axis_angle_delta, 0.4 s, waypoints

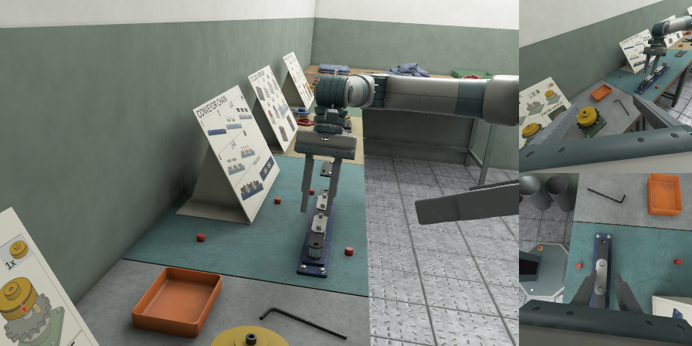R 554 -28 83, 3 35 -94, 100 -8 0, 42. L 384 433 305, 77 -46 -44, -56 -82 -12, 128. Base. Camera 512 939 488, 17 -93 -32, -98 -19 6

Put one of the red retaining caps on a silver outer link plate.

right position: 10.1 2.5 0.9; rotation: 0.03 -0.01 -1.00 30.1
left position: 0.0 0.0 0.0
base: 0.0 0.0 0.0
